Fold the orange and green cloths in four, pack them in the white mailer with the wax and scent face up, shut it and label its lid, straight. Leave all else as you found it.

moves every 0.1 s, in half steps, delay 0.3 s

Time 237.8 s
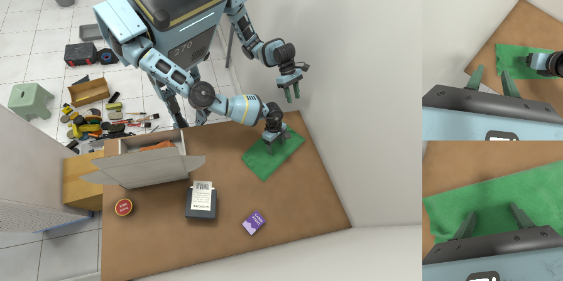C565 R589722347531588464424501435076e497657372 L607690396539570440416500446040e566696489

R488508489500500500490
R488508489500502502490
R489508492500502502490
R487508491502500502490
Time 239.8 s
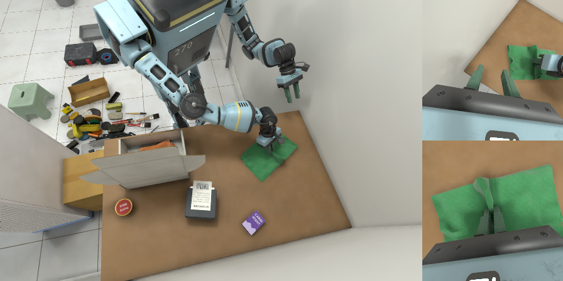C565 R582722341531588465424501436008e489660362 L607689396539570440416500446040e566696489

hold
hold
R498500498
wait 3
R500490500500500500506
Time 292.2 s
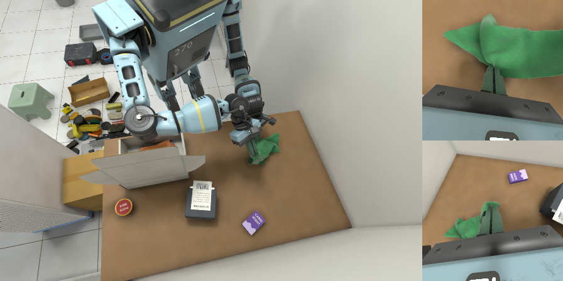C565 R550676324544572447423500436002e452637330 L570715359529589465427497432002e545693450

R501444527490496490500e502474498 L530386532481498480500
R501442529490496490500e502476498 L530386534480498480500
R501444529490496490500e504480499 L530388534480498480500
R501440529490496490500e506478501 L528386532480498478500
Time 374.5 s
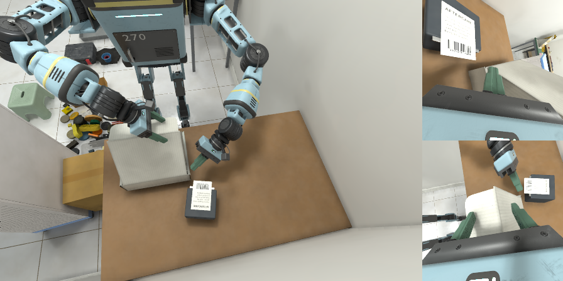C565 R465662338558581505520492402080e368602374 L487693308432552447428437530000e545649409

R502528502496500499500 L458540486
R502538500492500498475 L481524502
R500550498478502498500e498494502 L497512507
R500560500460502494500e498472508
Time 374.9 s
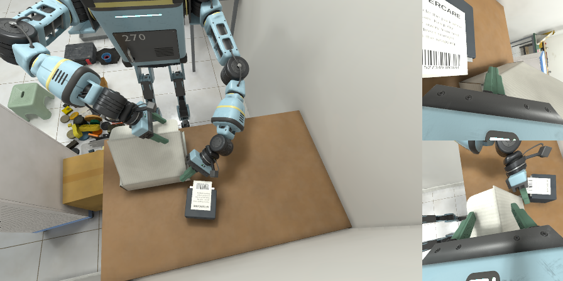C565 R465667339558581503520490403069e368604373 L476701301429551452432434530000e528655401

R497546504467500494500e497480506
R498520502e488510498
R499504496496500499500e481532492 L497512506
Re480544490
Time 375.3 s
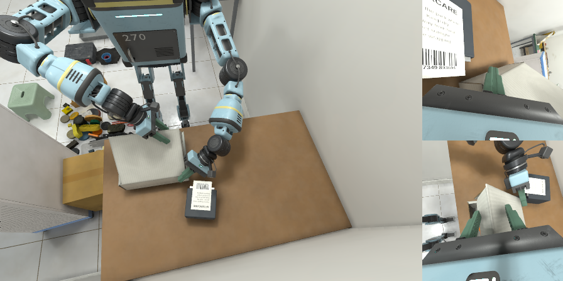C565 R466676340561578487518471406054e368602374 L476701301429551451431434530000e529655401

Re482546490
R499504496e481548492
R501504496e483554493
Re485556495
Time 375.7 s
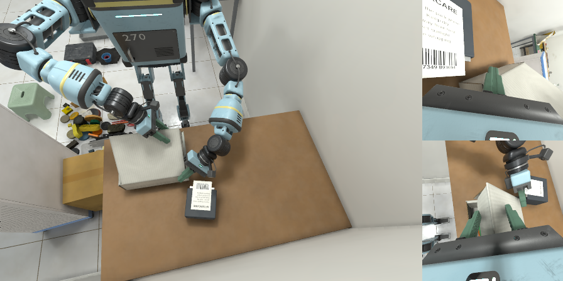C565 R466676340561578486519469407054e363610372 L476701301429551451431434530000e529655401

Re489558496
Re490560498
R501504496e494562501
Re498562502
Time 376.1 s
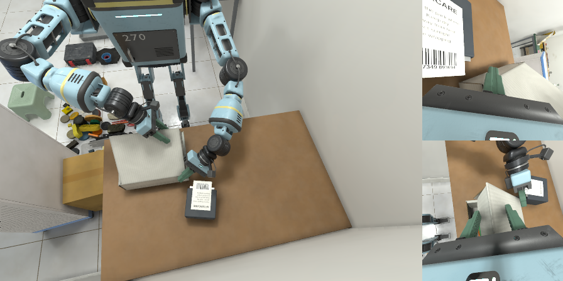C565 R465676340561578486519469407055e360621371 L476702301429552451431434530000e529655401

R500508498498500500490e497560504
R498528508480500496490e482550507
R497546518461500492500e469532510
R495554524455500491500e469536512
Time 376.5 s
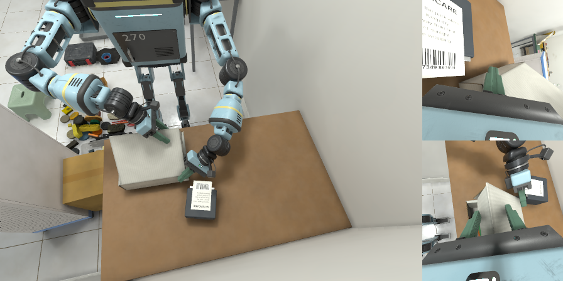C565 R465677340561578485519468407046e359634371 L475702301429552452431434530000e529655401

R493552525459500492500
R495550526469500494500
R496544522482500497520
R496532522510500502500 L502506502500500500500
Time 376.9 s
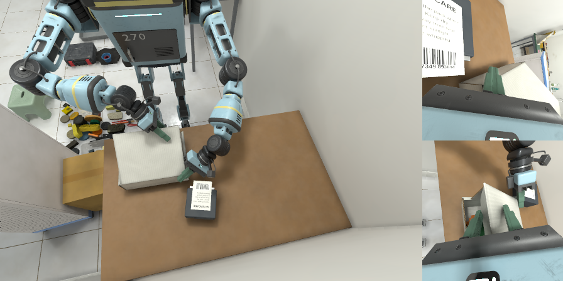C565 R464686344566566464516441421046e353642374 L475702301429552452431434530000e528655401

R495520517537500509526
R495512513553502512500e516476489
R495508515561502512500e519510498
R496516520559500511500e524540505 L506502501
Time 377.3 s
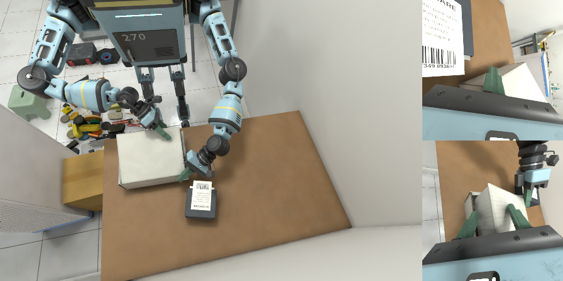C565 R464693350564571470517449416081e352646375 L475702302429552452431434531000e528655401

R497522516549500510500e527538505 L510498502
R498534512535500507500 L516490499
R499538506518500503500 L525478497
R499536504 L523476496
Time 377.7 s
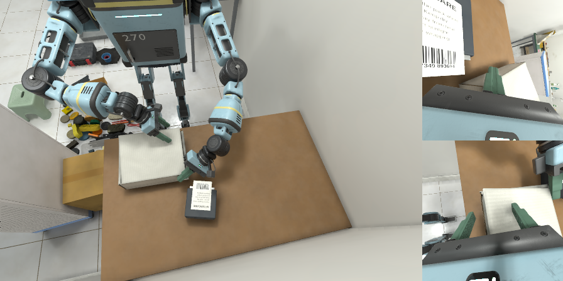C565 R463696353559581500519486403081e356651375 L476702302429552452431434530000e529655402

R500520502502500502500 L513486498
hold
hold
R500508502
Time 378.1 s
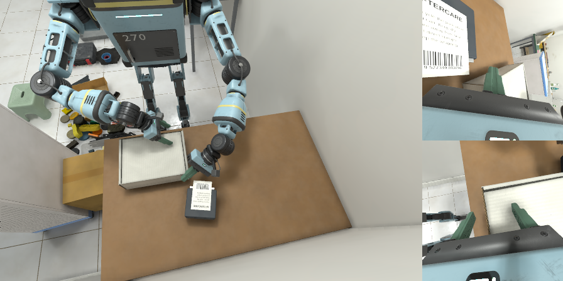C565 R463701353558581503519490402081e358654376 L479698301429552452431434530000e531653402

hold
hold
L500502498
hold
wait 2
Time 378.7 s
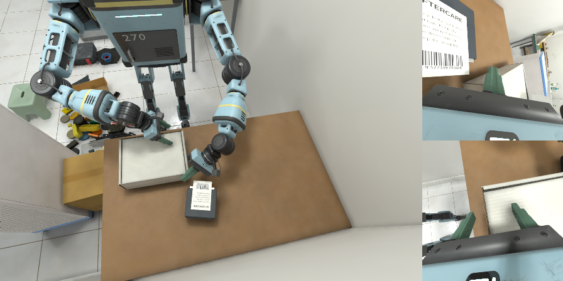C565 R463701353558581503519490402081e358654376 L480698301429552452431434530000e531653402

R496472499504500501460 L524482515498502500530e534484513
R491440496504502503460 L548462528495504495500
R476432485502508502460 L554456525485508485500
R459456482503514505460 L542466516472516474500
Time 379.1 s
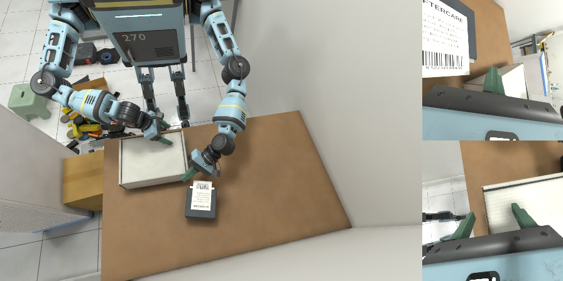C565 R462700353558582504519491402081e358653376 L481698302429552452431434531006e534652403

R444474475505518505460 L537472509457522461500
R440482472503518507462 L538468503444528450500
R442486472503518507500 L538472501441528446500e538478526
R444486475503518507500 L533476500443526448500e532482523
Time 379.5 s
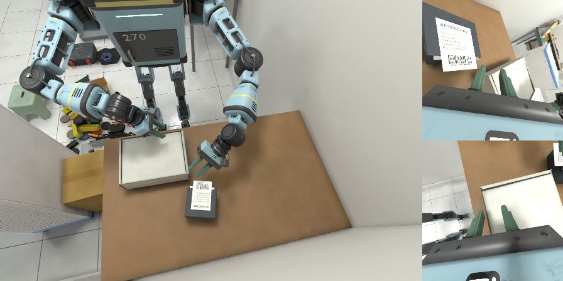C565 R452688349555584500509494401016e352647375 L492688306435555447424463554030e545647409

R442486472505518507500 L528484501444526450500e528494524
R442486472505518507500 L527490499446526451500e524504523
R442486472503518505500e466478510 L527498499448524453500e518510522
R442486474503518507500 L524506501450524456500e514518521
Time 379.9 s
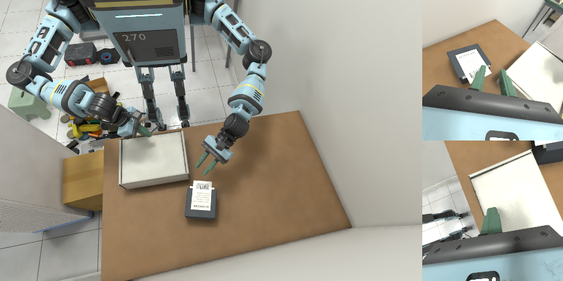C565 R442686344551586495497496400000e343643377 L498684307444553436431513571030e553644414

R442484474503518507500 L520512500453522458500
R442490474505518507500 L520526500457520459500
R442486472503518507500 L516530499455522461500
R442486474503518507500 L516540501453522458500
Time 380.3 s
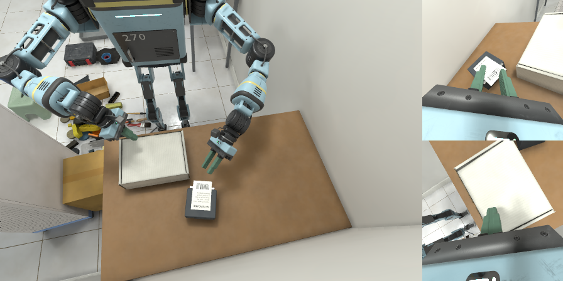C565 R429682338546588491484498401000e336639379 L504685307449545427456560567030e556647419

R445488477503516505500 L514544503455522461500e474590528
R449486478503514505500 L514540501457520461500e460600529
R463490483503510505500 L512534502469514472500e465574522
R485498493502506502500 L506514501e484530509
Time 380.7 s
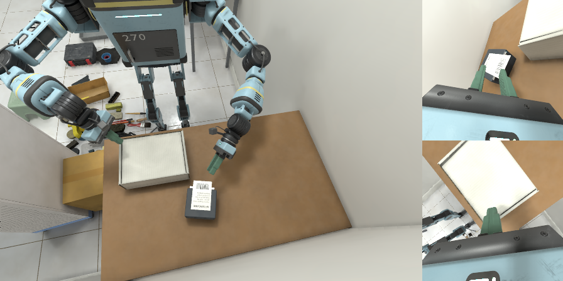C565 R416679332540591487470500405000e330637381 L508693306449533421492590543030e553662424

hold
R502502500
hold
hold
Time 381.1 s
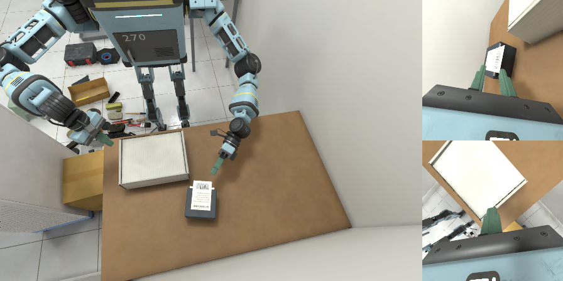C565 R412678330538591486466500406000e329636382 L509696307449530420502594534030e549671427

hold
hold
L500498500
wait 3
L486520477
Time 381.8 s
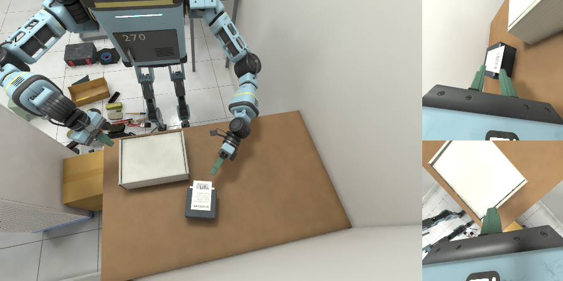C565 R412678330538591486466500406000e329636382 L509696307449530420502594534030e549671427

L474538456500498500500
L468536455
L480520468
L489508484
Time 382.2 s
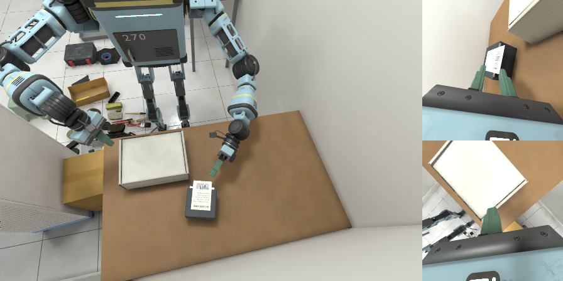C565 R412678330538591486466500406000e329636382 L505701301449530419501594534030e543673422

hold
hold
L500502500500500500470
hold
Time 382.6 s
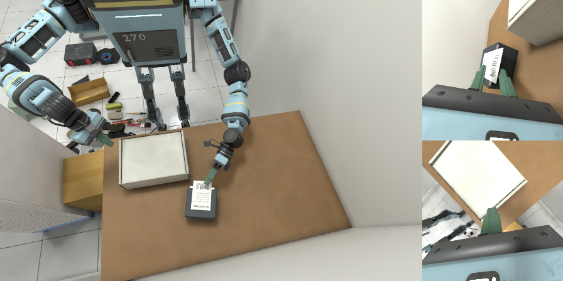C565 R412678330538591486466500406000e329636382 L503702298449530419501594534030e537674418

L500500500
hold
hold
hold
R500500500
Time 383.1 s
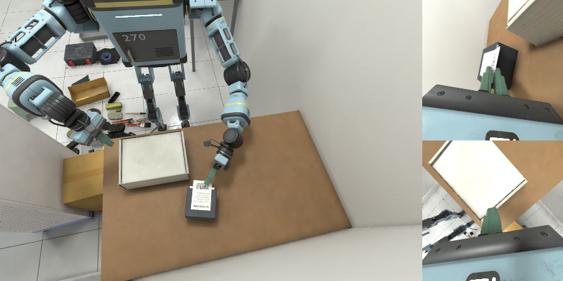C565 R412678330538591486466500406000e329636382 L503702297449530419501594534000e537674418

hold
hold
hold
L503476505
L506444509
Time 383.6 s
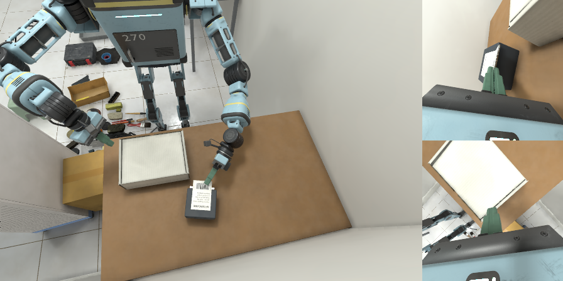C565 R412678330538591486466500406000e329636382 L503702297449529419501594533000e537674418

L506416513e559448510
L497414518500498498500e558440507
L480438520e547448509
L464466526502496500500e533462508
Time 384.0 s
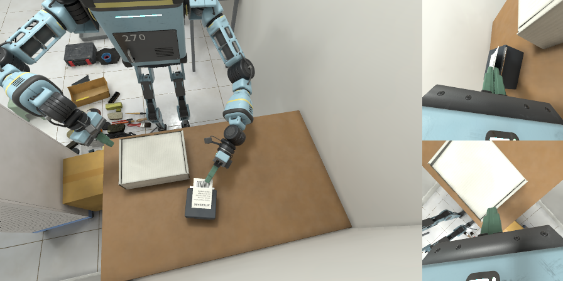C565 R412678330538591486466500406000e329636382 L504691299449530419501594534000e544668419

L457484530
L453480532500496502500e506512513
L440490537502494502500e482556521
L433494542502492500500e461584525
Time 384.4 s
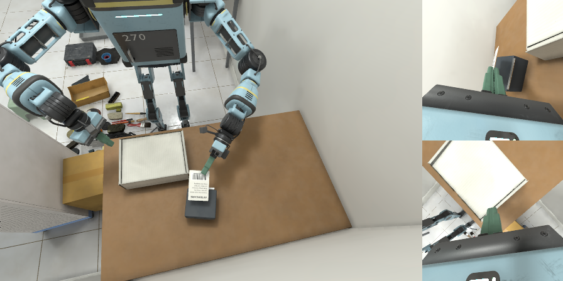C565 R412678330538591486466500406000e329636382 L496681305452531418501594535000e552660421

L428490543500490500500e453580523
L417492551500490500500e445574520
L403490561502488500500
L393492567502488500500
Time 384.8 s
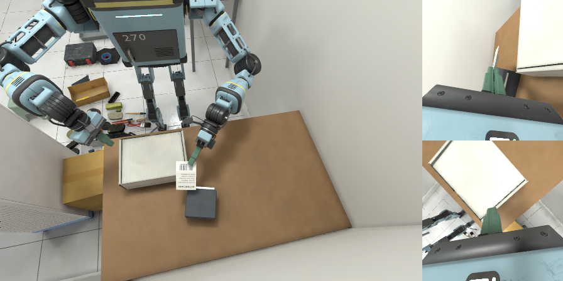C565 R412678330538591486466500406000e329636382 L481680315457531416498593536000e546674426

L395490567500488500500
L393490567500488500500
L400490562502488500500
L433492542
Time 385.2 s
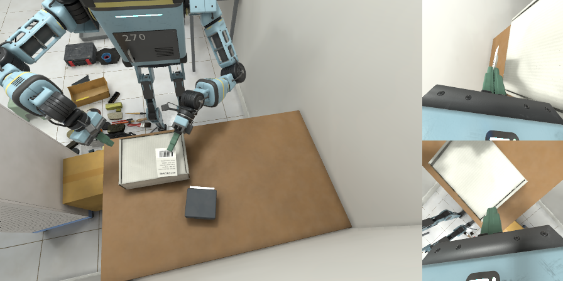C565 R412678330538591486466500406000e329636382 L459678330464532413495593536000e530689429

L475496515500498498500
L498502502
L502502498500500500500
hold
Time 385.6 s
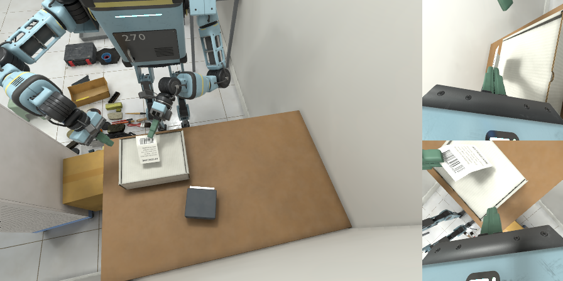C565 R412678330538591486466500406000e329636382 L447676337468533411493593537000e517695430

R503502496500498500500 L500502500
R528516469498490498500 L499514496
R559532436497482493500 L502530492
R574540425498480491500 L503536493
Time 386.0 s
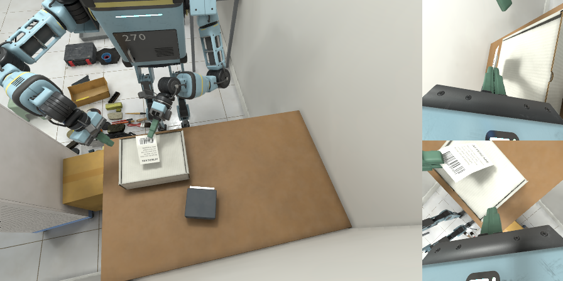C565 R413679329539591487467500405000e329636382 L448677337468533411493593537000e517695430

R573536431498480491500e596516468 L503534494
R566530456499486496500 L500530502
R561524481498494498500 L499530506
R557522501 L498528510
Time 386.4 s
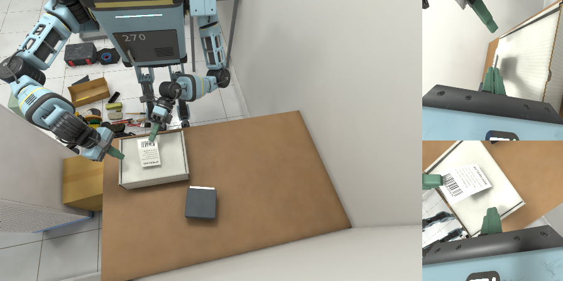C565 R428686314546589492481501402000e347640375 L448684335468533411493593537000e517696433

R553520508498500500500 L498528512
R551518512 L498528512
R549518512 L498528510
R547522511 L498526508
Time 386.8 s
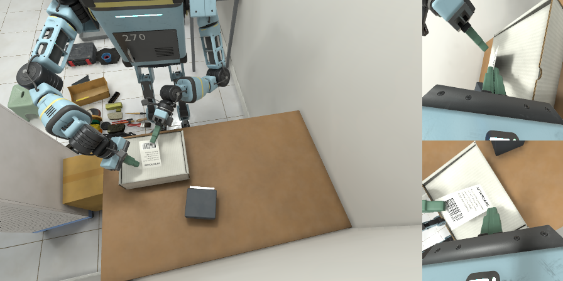C565 R439691314546588492483500401000e359643373 L448690337468533411493593537000e517698437

R541528510 L499522506
R531534508 L499518506
R523536507e520510502 L499516506500500500514
R513524505
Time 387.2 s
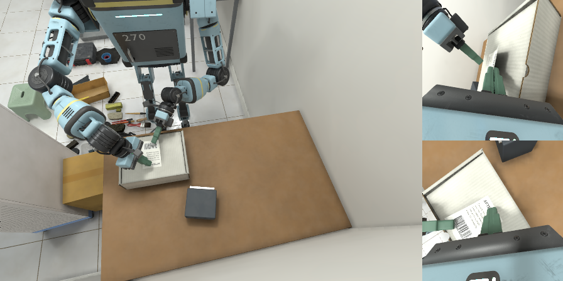C565 R450696317546588492483500401000e366645373 L447696339468533411493593537000e517700440

hold
hold
R501508504 L502500502
R498498520 L511486527
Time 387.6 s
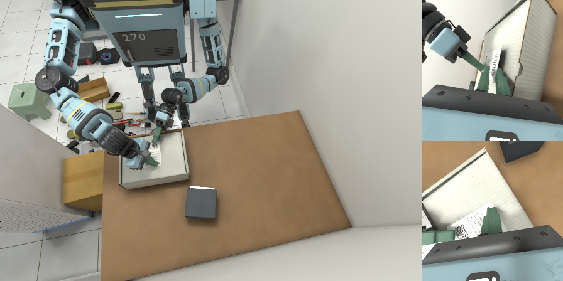C565 R452700318546588492483500402000e369646373 L447697340468533411493593537014e517700441

R496490540 L520472555
R493498547 L517468558
R492512543 L509472547
R493518525 L506476534
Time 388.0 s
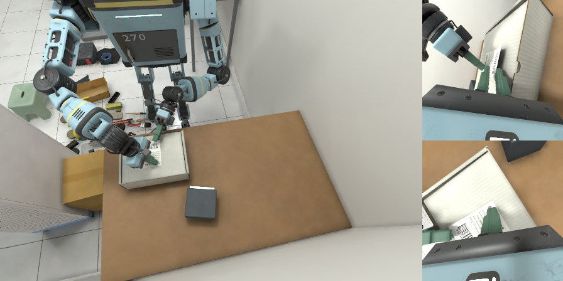C565 R452699322546588492483500401000e365646373 L449695345468533411493593537014e520701445

R498508512 L504478531
R496498522 L504476531
R492490541 L504476533
R490496549 L504474533
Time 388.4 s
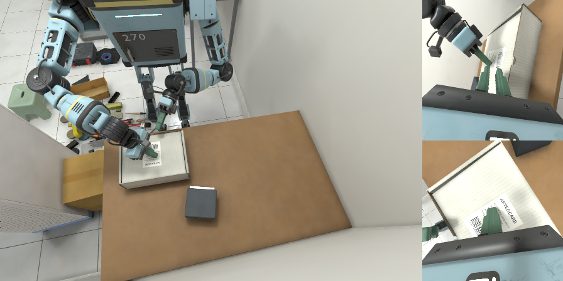C565 R450700327547588491483499402000e360647374 L451689354468533411493593537014e522701449

R491514545 L504476531
R496518530 L502486521
hold
R501510504
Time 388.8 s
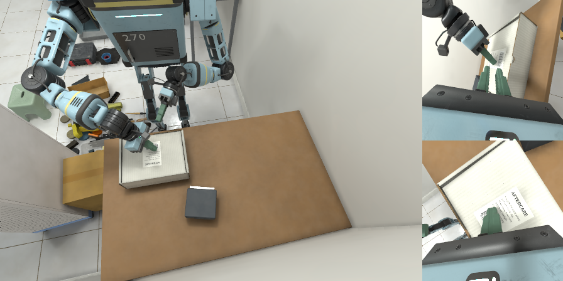C565 R449700337546588492483500402000e354648375 L452684362468533411493593537014e524702451

hold
R499506504502500500540e500494498 L500498500500500500536
R491474504502502500540 L500494500
R478438500502506502540 L500488498
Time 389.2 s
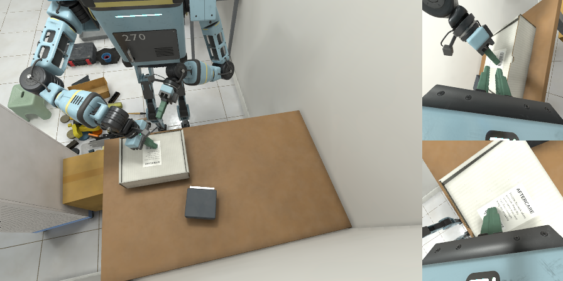C565 R448700338547588491483499402000e353649375 L452683363468533411493593537014e524702452

R455420499502514502531 L500484498
R429432500501524504500 L500486500
R414440500501528506500 L500486500
R413438499503528507500 L500486500
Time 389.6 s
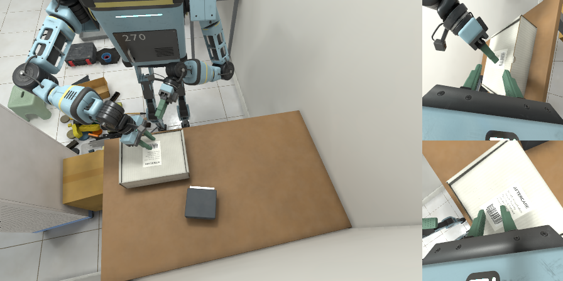C565 R441688339544589489475500403050e348642375 L452681362468533411493593537050e524701450

R413442499503528505500e437460522 L500486500
R416444500503528505500e440460525 L500486500
R445464501501518504500
R482486500
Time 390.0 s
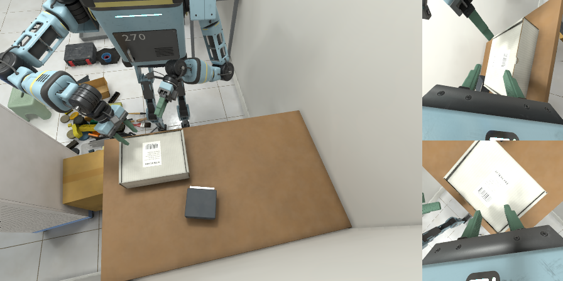C565 R425677339538591482457500410050e334635380 L452678362468533411493593537050e523701448

R500502500502500500500
hold
hold
hold
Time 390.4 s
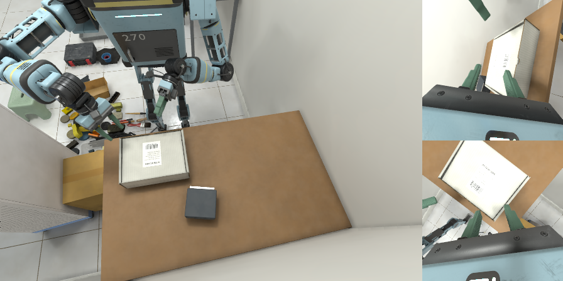C565 R418672339535591479450500413050e329632382 L452677363468533411493593537050e523701448

R500500500
L500500500
hold
hold
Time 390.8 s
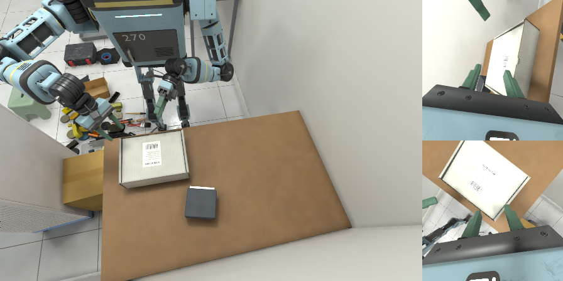C565 R418672339535591480450500413050e329632382 L452677363468533411493593537050e523701448

hold
hold
hold
hold
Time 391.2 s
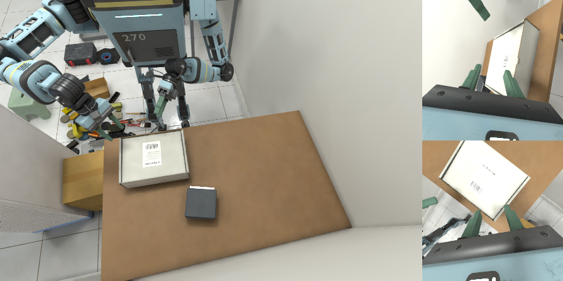C565 R418672339535591480450500413050e329632382 L452677363468533411493593537050e523701448

done
